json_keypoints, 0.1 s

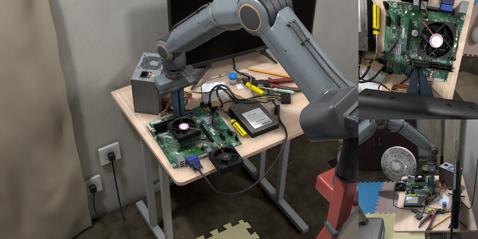R 749 161 26, 0 -3 -100, 6 100 -3, 4. Camera -564 814 1312, 67 -33 -67, -48 -88 -4
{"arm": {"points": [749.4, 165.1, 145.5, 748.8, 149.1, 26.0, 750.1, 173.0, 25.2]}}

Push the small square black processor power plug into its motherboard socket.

{"arm": {"points": [750.1, 164.9, 149.4, 749.5, 150.8, 29.9, 750.7, 170.8, 29.2]}}
